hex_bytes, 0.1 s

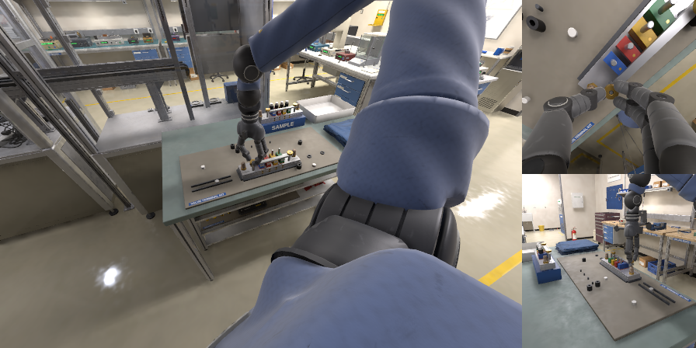R -39 480 588, 0 100 0, 88 0 -47, 12, tips 0 -17 176, 15 17 177, -15 18 177. Base. Head -48 44. Camera 586, 0 70 72, 100 0 0

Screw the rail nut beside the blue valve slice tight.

8057FC7FE8017FBA4BF19800800800800800800800800800800800800800800
